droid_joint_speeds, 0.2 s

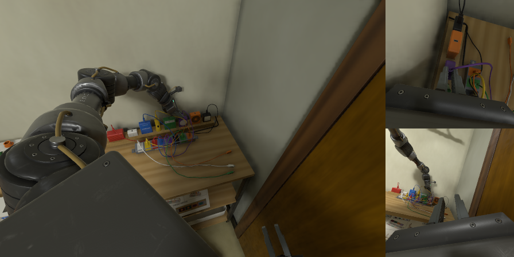R joints -8 25 -42 105 -6 32 -19, 358 -27 168, 50 78 38, 62 -63 48, 25. L joints 65 64 -86 59 -42 17 58, 585 581 104, 45 -26 -86, -51 -86 -1, 10. Torso joints 813. Base. Head 43 46. Camera 105 51 730, 51 47 -72, 68 -74 0

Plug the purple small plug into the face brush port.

[0.00, 0.00, 0.00, 0.01, 0.00, 0.00, 0.00, 0.77, 0.03, 0.09, 0.07, 0.11, 0.00, 0.00, 0.01, 1.00, 0.000, 0.000, 0.000, 0.00, 0.00, 0.00]
